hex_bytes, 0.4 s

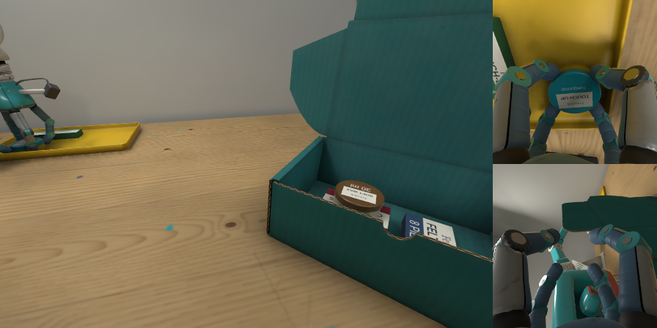R 358 -89 153, -82 10 57, -36 67 -64, 46, tips 0 -30 123, 29 0 124, 0 30 123, -29 0 123. L -472 180 423, -1 100 0, 83 0 -55, 47, tips 0 30 123, 30 0 123, 0 -31 123, -30 0 123. Base. Head 32 29. Camera 201, 0 48 88, 100 0 0

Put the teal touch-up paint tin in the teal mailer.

800800800800800800A2A80080080080080080080080080080080080080D82F5847FF7FA81DBDF800800800800800800800800800800800800800800800800800
